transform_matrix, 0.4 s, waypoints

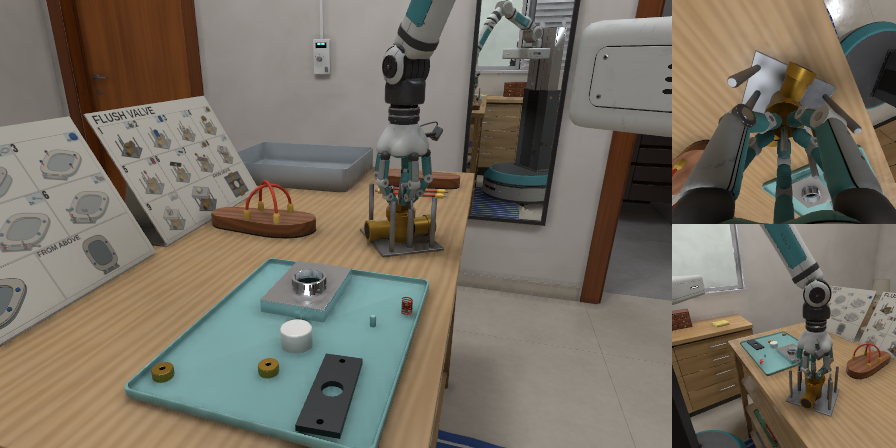R 611 -49 97, 0 0 -100, -59 81 0, 22, tips 0 -18 144, 19 -6 146, 11 15 145, -12 16 146, -19 -7 145. Base. Camera -31 593 372, 75 -56 -35, -60 -80 -1
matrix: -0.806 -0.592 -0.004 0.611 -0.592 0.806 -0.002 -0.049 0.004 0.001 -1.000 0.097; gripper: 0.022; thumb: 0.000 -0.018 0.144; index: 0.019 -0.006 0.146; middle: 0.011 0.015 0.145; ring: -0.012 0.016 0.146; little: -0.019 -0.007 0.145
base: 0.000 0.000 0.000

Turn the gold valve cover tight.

matrix: -0.995 -0.099 0.003 0.610 -0.099 0.995 0.000 -0.049 -0.003 -0.001 -1.000 0.092; gripper: 0.007; thumb: 0.000 -0.013 0.141; index: 0.006 -0.001 0.139; middle: 0.003 0.004 0.138; ring: -0.003 0.004 0.138; little: -0.007 -0.002 0.138
